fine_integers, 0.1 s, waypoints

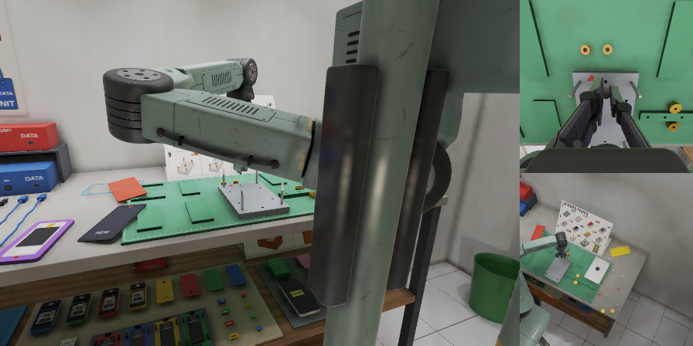R 683 71 81, 1 0 -100, 3 -100 0, 9. Base. Camera -59 284 284, 90 -33 -28, -34 -94 1
68267,7084,8142,31404,460,139,917,0,0,0

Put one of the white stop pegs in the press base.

68115,7210,7405,31406,447,21,162,-20,14,2
